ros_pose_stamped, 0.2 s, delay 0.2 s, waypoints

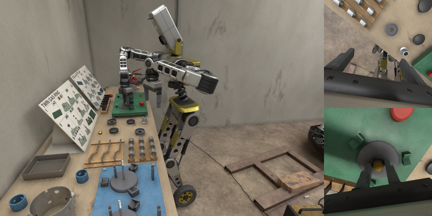R 381 -59 71, 0 -1 -100, -38 92 0, 33. L 290 310 204, 0 0 -100, 27 -96 0, 110. Base. Camera 546 1205 571, -30 -87 -40, -95 33 1
right_pose: {position: {x: 0.3815, y: -0.0587, z: 0.0715}, orientation: {x: 0.196, y: -0.981, z: 0.003, w: 0.003}}
right_gripper: {position: 0.0327}
left_pose: {position: {x: 0.2900, y: 0.3102, z: 0.2044}, orientation: {x: 0.991, y: 0.137, z: 0.001, w: 0.001}}
left_gripper: {position: 0.1100}
base: {forward: 0.0000, left: 0.0000, turn_left: 0.000}

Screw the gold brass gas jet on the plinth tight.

right_pose: {position: {x: 0.3815, y: -0.0590, z: 0.0709}, orientation: {x: 0.592, y: -0.806, z: 0.001, w: 0.002}}
left_pose: {position: {x: 0.2904, y: 0.3095, z: 0.2055}, orientation: {x: 0.991, y: 0.137, z: 0.001, w: 0.001}}
base: {forward: 0.0005, left: 0.0004, turn_left: 0.000}
